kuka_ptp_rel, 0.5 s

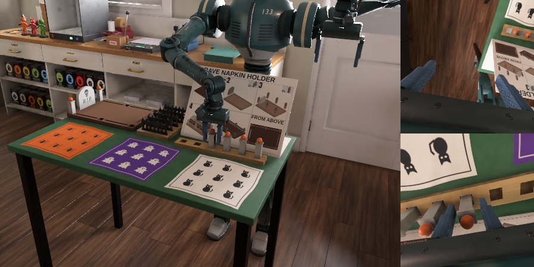R joints 71 9 -94 71 74 -78 62, 485 -6 54, 0 -1 -100, 4 -100 1, 44. L joints -15 116 27 110 117 -90 30, 374 371 373, 0 0 -100, 0 -100 0, 110. Torso joints 459. Base. Camera 1599 457 634, -82 -38 -42, -43 90 2

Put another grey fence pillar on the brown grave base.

R: PTP_REL {A1 0.06, A2 -0.04, A3 -0.22, A4 -0.03, A5 0.14, A6 0.14, A7 0.02}
R: GRIP(3.8)
